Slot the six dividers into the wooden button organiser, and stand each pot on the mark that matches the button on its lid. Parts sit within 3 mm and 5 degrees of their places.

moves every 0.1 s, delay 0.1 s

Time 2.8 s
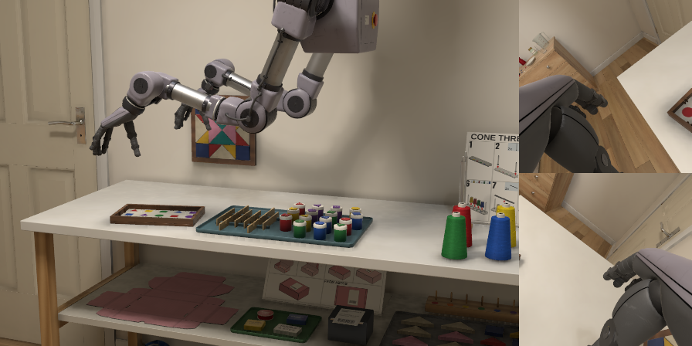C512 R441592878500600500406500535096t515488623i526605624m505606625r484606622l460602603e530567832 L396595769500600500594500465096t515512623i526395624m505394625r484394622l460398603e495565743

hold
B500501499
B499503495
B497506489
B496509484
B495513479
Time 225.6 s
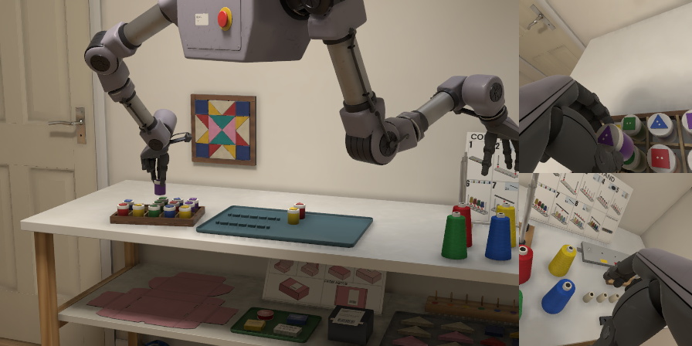C512 R643592687500600500580500560096t515488623i526605624m505606625r484606622l460602603e557567637 L416627818500600500541500409031t515477625i522431626m505431625r488457556l472460551e394523744

L477511502500496501500
L489512500500498500500
L497506499500499500500
hold
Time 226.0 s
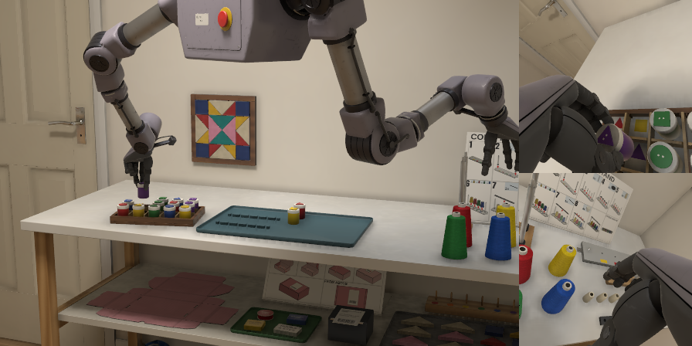C512 R644592687500600500580500560096t515488623i526605624m505606625r484606622l460602603e556567637 L405631818500600500547500412031t515477625i522431626m505431625r488457556l472460551e394525742

hold
hold
L500510500500499500500
L500520500500497500500
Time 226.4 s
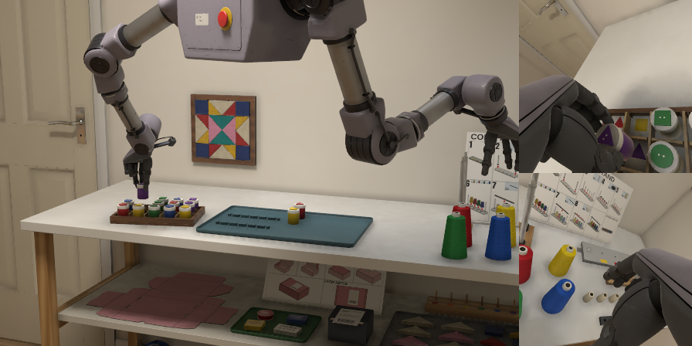C512 R643592688500600500580500560096t515488623i526605624m505606625r484606622l460602603e556567637 L405631819500600500547500412031t515477625i522431626m505431625r488457556l472460551e395525742

L501525498500497500500
L500525500501498500500
L500520500
L500515499500499500500
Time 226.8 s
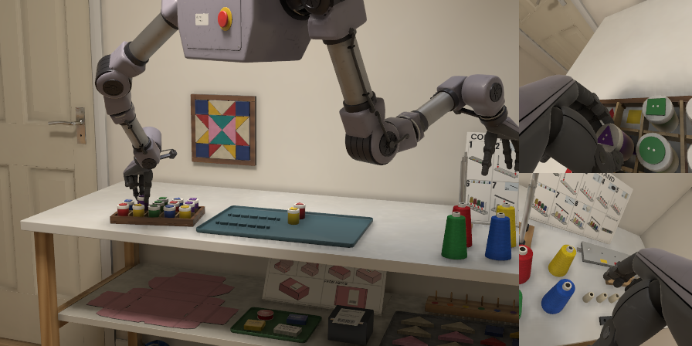C512 R643592687500600500580500560096t515488623i526605624m505606625r484606622l460602603e556567637 L405642818500600500550500414031t515477625i522431626m505431625r488457556l472460551e401539737

L500507500
hold
hold
hold
hold
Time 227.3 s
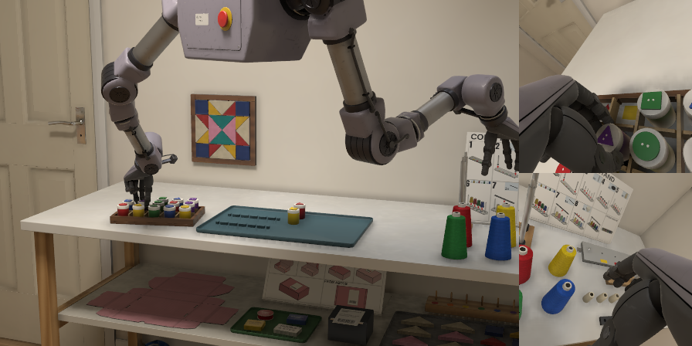C512 R643592687500600500580500560096t515488623i526605624m505606625r484606622l460602603e556567637 L405645818500600500551500414031t515477625i522431626m505431625r488457556l472460551e405544736

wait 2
L500501500t500491498i500505499m500503499
Lt500497500i500502500m500501500
Lt500501500i500499500m500499500
hold
Lt501501500i500499500m500499500
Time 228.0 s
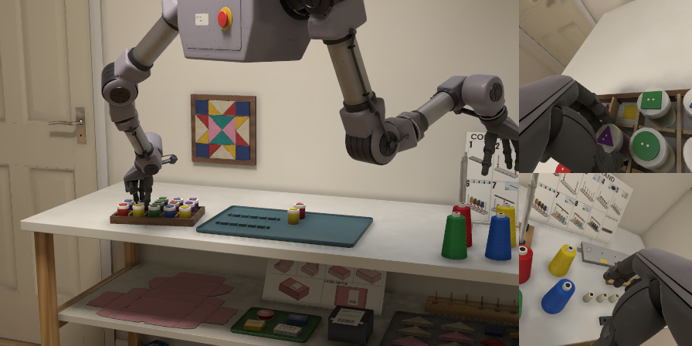C512 R643592687500600500580500560096t515488623i526605624m505606625r484606622l460602603e556567637 L405645818500600500551500414034t515479625i523429626m505430625r488457556l472460551e405544735

Li500499500m500499500
Lt500503500i500497500m500497500
Lt500505500i501494500m500495500r500501503l500501502
Lt500504500r500502506l500501504
Li500497500m500497500r500503507l500501504
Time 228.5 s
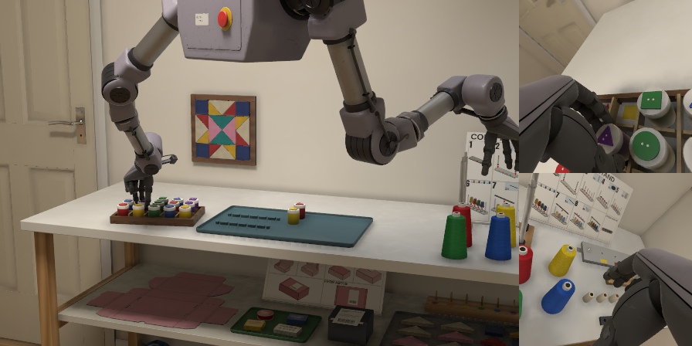C512 R643592687500600500580500560096t515488623i526605624m505606625r484606622l460602603e556567637 L405645818500600500551500414039t515481625i523426626m505427625r488458556l472460551e405544735

Lr500501505l500501505
Lr500500504l500501504
L500498500r500500503l500501504
L499487500t500499500
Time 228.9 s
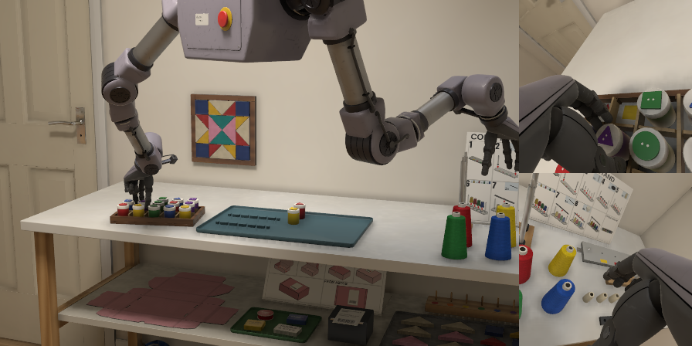C512 R643592687500600500580500560096t515488623i526605624m505606625r484606622l460602603e556567637 L405645818500600500551500414044t515483625i523423626m505424625r489460564l473462557e405544735

L501477500
L509476499500501500500
L520480496
L534488494500502500500
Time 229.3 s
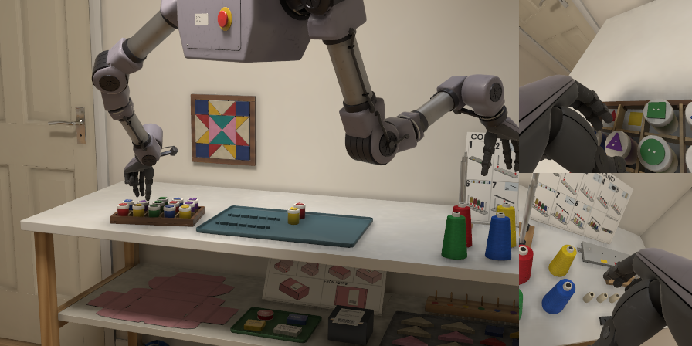C512 R643592688500600500580500560096t515488623i526605624m505606625r484606622l460602603e556567637 L407637818500600500550500414044t515483625i523423626m505424625r489460566l473462559e399535738

L545494492
L551499490499502500500
L553500490499502500500
L553500491500502500500
